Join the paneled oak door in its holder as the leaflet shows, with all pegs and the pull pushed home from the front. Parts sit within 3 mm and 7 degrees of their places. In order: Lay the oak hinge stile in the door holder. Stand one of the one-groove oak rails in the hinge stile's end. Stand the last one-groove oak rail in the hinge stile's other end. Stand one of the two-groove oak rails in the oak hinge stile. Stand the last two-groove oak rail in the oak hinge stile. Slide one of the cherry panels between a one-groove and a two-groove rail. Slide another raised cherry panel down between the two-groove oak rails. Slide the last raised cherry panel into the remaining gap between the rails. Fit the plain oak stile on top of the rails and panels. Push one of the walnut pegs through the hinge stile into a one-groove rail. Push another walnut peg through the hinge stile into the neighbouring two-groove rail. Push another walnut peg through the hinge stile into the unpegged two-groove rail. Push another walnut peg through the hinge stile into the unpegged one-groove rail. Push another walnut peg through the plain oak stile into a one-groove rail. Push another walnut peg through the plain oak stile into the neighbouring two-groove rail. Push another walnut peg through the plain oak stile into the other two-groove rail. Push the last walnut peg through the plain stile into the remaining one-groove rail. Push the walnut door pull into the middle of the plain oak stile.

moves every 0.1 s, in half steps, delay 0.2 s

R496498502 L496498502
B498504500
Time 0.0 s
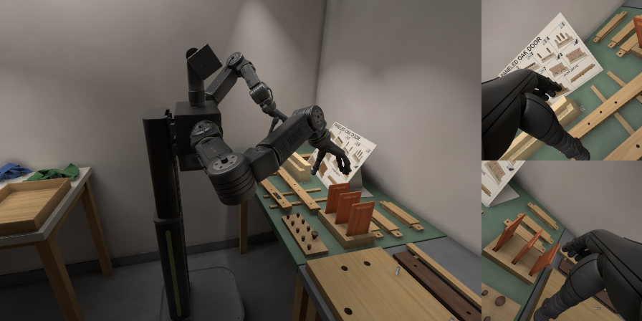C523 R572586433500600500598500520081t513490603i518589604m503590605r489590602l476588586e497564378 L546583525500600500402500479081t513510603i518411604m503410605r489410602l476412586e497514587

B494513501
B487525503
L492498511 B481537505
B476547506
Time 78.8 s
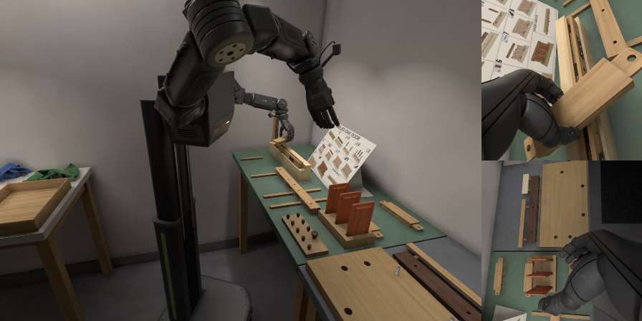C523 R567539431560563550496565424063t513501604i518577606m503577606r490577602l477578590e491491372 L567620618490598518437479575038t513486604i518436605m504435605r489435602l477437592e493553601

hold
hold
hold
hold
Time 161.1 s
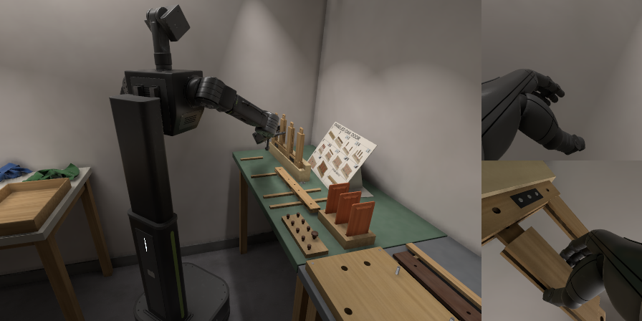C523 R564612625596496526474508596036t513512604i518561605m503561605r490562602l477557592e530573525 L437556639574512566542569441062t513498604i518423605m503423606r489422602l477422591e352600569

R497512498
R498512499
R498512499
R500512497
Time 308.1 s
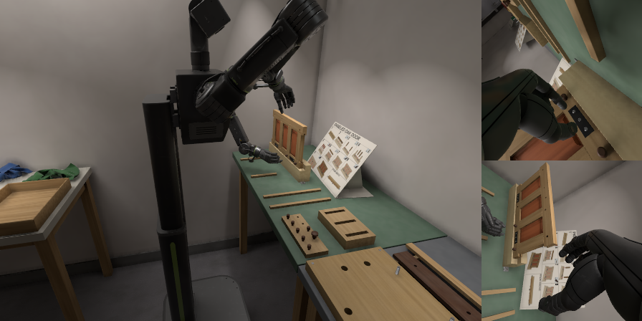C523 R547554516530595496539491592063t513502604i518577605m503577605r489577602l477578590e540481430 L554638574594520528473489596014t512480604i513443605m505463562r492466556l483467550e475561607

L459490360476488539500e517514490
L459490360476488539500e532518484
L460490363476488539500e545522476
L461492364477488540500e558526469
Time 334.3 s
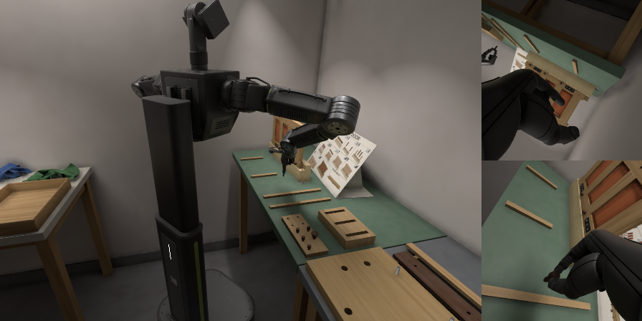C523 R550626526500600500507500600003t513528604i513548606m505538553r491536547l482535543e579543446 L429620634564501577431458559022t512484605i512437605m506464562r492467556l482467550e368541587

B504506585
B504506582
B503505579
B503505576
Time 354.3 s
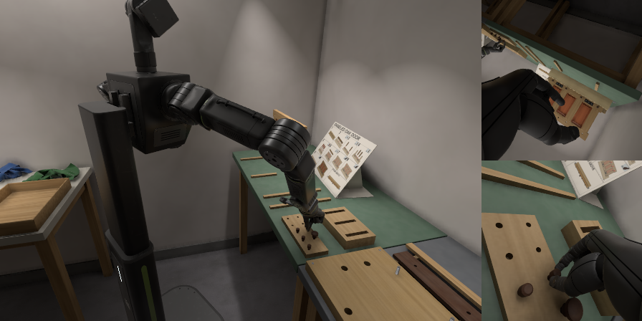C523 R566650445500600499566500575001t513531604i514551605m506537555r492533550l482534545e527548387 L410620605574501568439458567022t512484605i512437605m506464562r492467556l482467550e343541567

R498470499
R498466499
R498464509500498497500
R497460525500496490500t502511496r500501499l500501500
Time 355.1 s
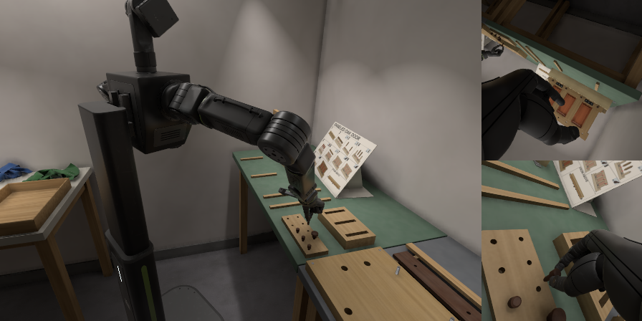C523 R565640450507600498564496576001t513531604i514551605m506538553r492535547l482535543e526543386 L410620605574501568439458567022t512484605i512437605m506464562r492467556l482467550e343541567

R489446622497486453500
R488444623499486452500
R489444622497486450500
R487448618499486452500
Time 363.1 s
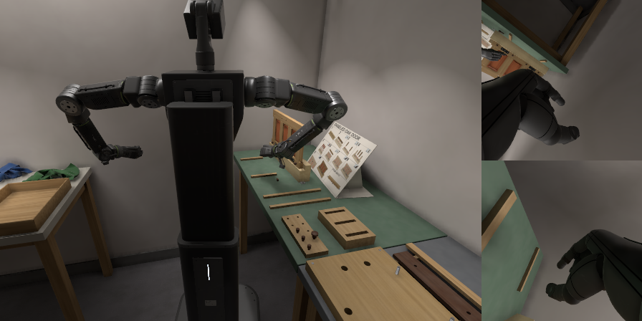C523 R539633570510554584401495515014t512520604i513558605m506537562r492533555l482533550e597549508 L361620570503501600409458503022t512484605i512437605m506464562r492467556l482467550e342541496

R559562387472480497500
R552562404475482497500
R541562428481486496500
R526554462e494522508
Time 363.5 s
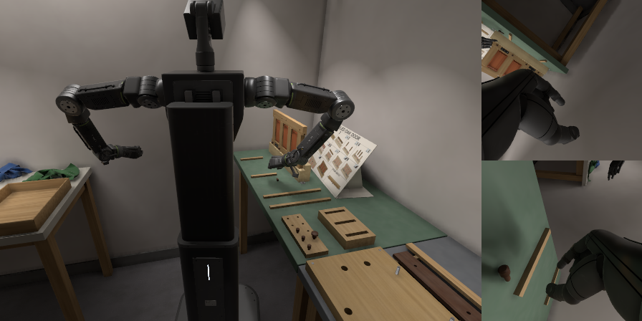C523 R548643552502565576400499504014t512520604i513558605m506537562r492533555l482533550e599547501 L361620570503501600409458503022t512484605i512437605m506464562r492467556l482467550e342541496

R512544484e493526510
R504526498e494520508
hold
hold
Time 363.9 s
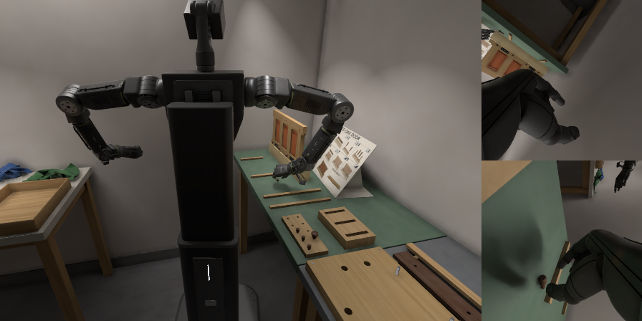C523 R551651547500569573400500500014t512520604i513558605m506537562r492533555l482533550e598551502 L361620570503501600409458503022t512484605i512437605m506464562r492467556l482467550e342541496

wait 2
R502504501
R502510507500498500500
R504520515
R502524521
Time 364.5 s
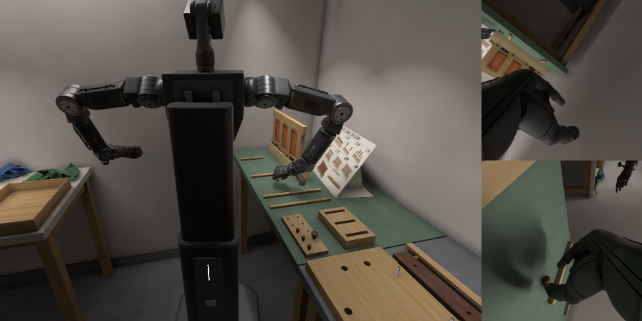C523 R551652548500569573400500501014t512520604i513558605m506537562r492533555l482533550e598552503 L361620570503501600409458503022t512484605i512437605m506464562r492467556l482467550e342541496

R500524523
R500518517
R500510510
hold
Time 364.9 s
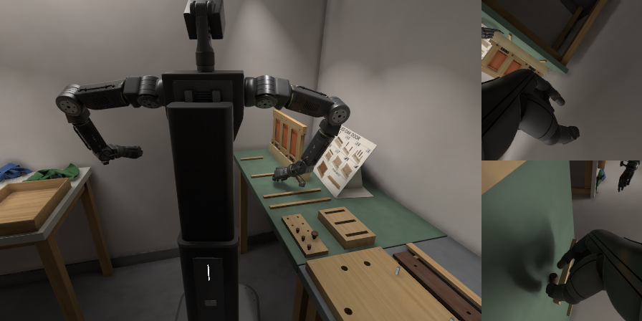C523 R551656551499569573400500499014t512520604i513558605m506537562r492533555l482533550e596555506 L361620570503501600409458503022t512484605i512437605m506464562r492467556l482467550e342541496

hold
Rt500502500i500497500
Rt500504500i500495500
hold
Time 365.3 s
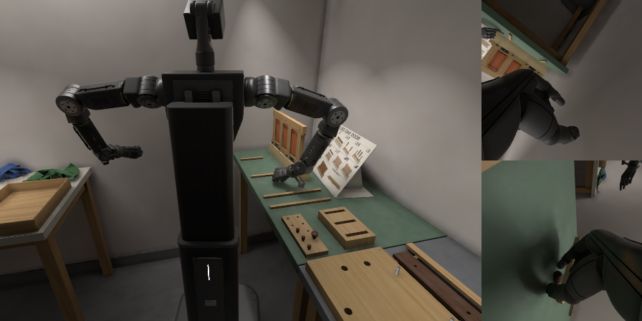C523 R551657552500569573400500500014t512521604i513558605m506537562r492533555l482533550e596556507 L361620570503501600409458503022t512484605i512437605m506464562r492467556l482467550e342541496

Rt500504500i500494500
R501500498t500503500i500494500
Rt500503500i501494500
Rt500503500i501493499
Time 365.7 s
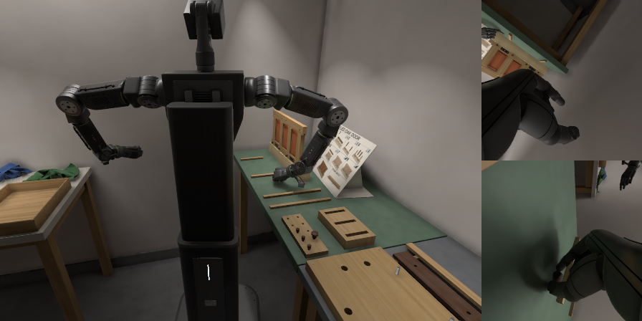C523 R551657552500569573400500500007t512525604i513553606m506537562r492533555l482533550e596556507 L361620570503501600409458503022t512484605i512437605m506464562r492467556l482467550e342541496

Rt500504500i501492499
Rt500501500i501494499
Rt501504499i501493498l500500499
Rt501509497i502489496m500500498r500500498l500500498
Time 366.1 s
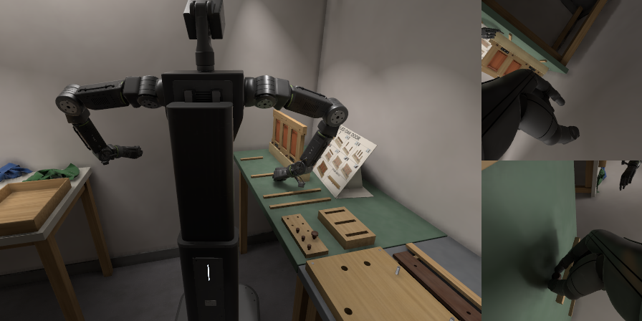C523 R551657552500569573400500500004t512527605i513549606m506537562r492533555l482533550e596556507 L361620570503501600409458503022t512484605i512437605m506464562r492467556l482467550e342541496

Rt501512496i502487495m500500497l501500498
Rt501512496r500500497l501500498
Rt501512496i502487495m500500497l501501498
Rm500500497r500500498
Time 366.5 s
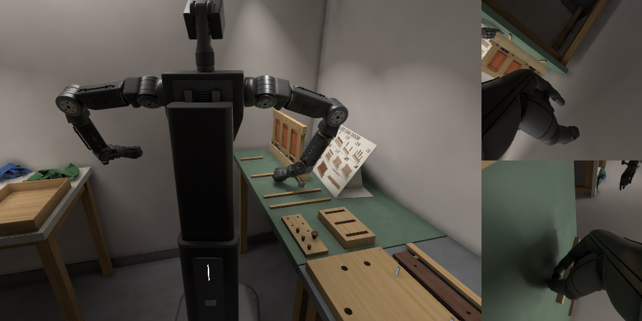C523 R551657552500569573400500500002t512528604i513548606m506537560r492533553l482533548e596556507 L361620570503501600409458503022t512484605i512437605m506464562r492467556l482467550e342541496

Rr500500498l500500498
hold
Rt501506498i501493497m500500497r500500498l500500498
Rr500500498
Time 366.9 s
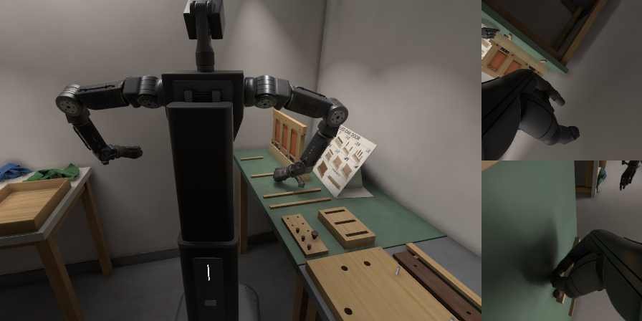C523 R551657552500569573400500500000t513533602i514542604m506537557r492533551l482533546e596556507 L361620570503501600409458503022t512484605i512437605m506464562r492467556l482467550e342541496

Rt500499502i500501502m499500506r499500505l500499504
Rl500499505
Rt500501501i500501501
Rt500505500r500501502
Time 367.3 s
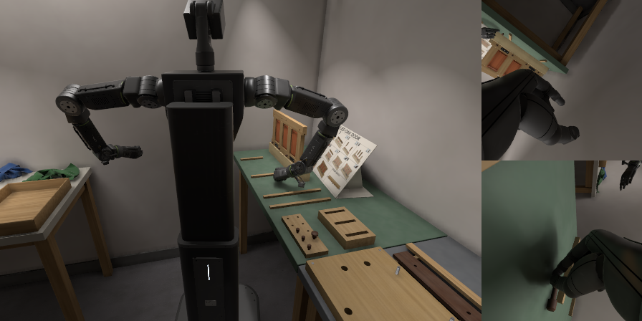C523 R551657552500569573400500500000t513531604i514542605m505536560r492533554l482533548e596555507 L361620570503501600409458503022t512484605i512437605m506464562r492467556l482467550e342541496

hold
R500496497t500499500i499508500
R502492494t500493499i497517500
R501482488t500488499i498522497
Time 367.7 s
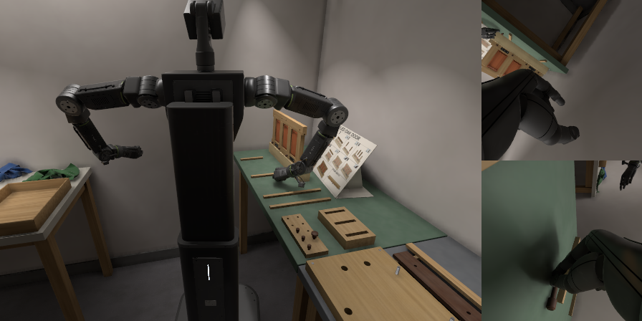C523 R551657552500569572400500500000t512532605i514542605m505537562r492534555l482533550e596555507 L361620570503501600409458503022t512484605i512437605m506464562r492467556l482467550e342541496

R503470480i499513500
R502462474499502502500i500504500
R502462474496510505500
R502468481494518508500
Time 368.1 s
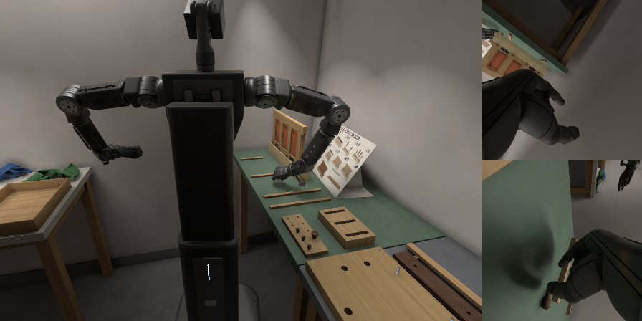C523 R552653550500569572400500500015t512521604i513561605m505537562r492534556l482533550e597552504 L361620570503501600409458503022t512484605i512437605m506464562r492467556l482467550e342541496

R502476494489528512500i500498501
R501484506486536515500
R503488512484540515500
R505492514482542517500
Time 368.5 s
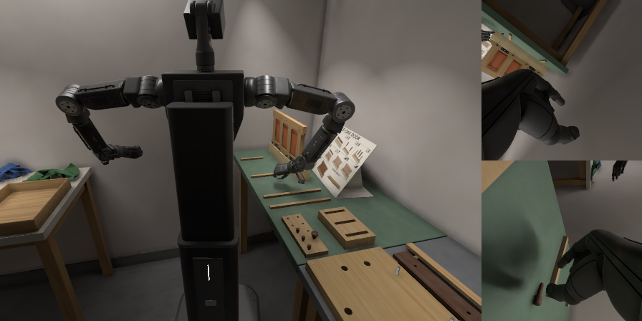C523 R552648548506573568401495514015t512520604i513559606m505537562r492534556l482533550e599549500 L361620570503501600409458503022t512484605i512437605m506464562r492467556l482467550e342541496

R505490514482542517500
R505492514482542517500
R505490514484542515500
R506492515484542515500
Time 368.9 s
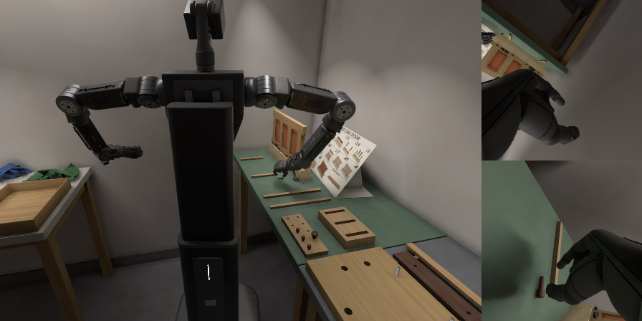C523 R553647550513581558408488537015t512520604i513558606m505537562r492534556l482533550e599548499 L361620570503501600409458503022t512484605i512437605m506464562r492467556l482467550e342541496

R506490515482542517500
R506492515482542517500
R506490515482542517500
R506492515484542515500
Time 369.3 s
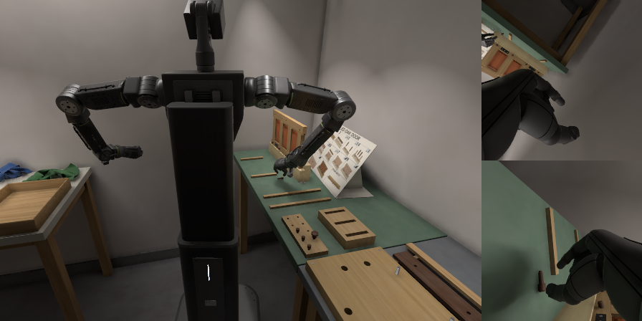C523 R554646553518587545421485560015t512520604i513558606m505537562r492534556l482533550e599547499 L361620570503501600409458503022t512484605i512437605m506464562r492467556l482467550e342541496

R506490515484542515500
R506490515484542515500
R508490516482542517500
R508492516482542517500
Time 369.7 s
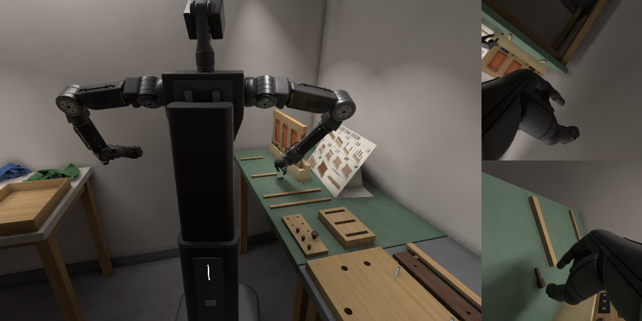C523 R555645555519593532439486578015t512520604i513558606m505537562r492534556l482533550e599547499 L361620570503501600409458503022t512484605i512437605m506464562r492467556l482467550e342541496

R509492514482542517500
R508492513484542515500
R508492513484544515500
R506492515484542515500
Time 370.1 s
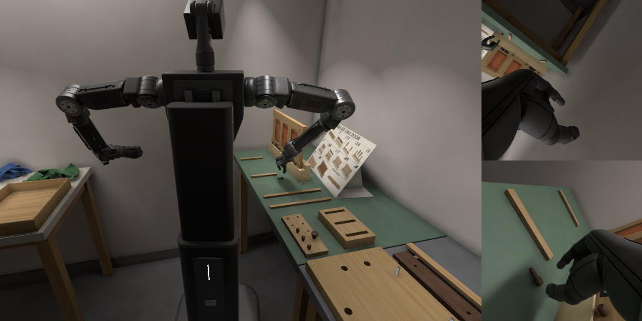C523 R557644557516597518461490591015t512520604i513558606m505537562r492534556l482533550e599547500 L361620570503501600409458503022t512484605i512437605m506464562r492467556l482467550e342541496

R508492516484542515500
R508498513485538516500
R507512510488532513500
R507524508491522508500e494510525
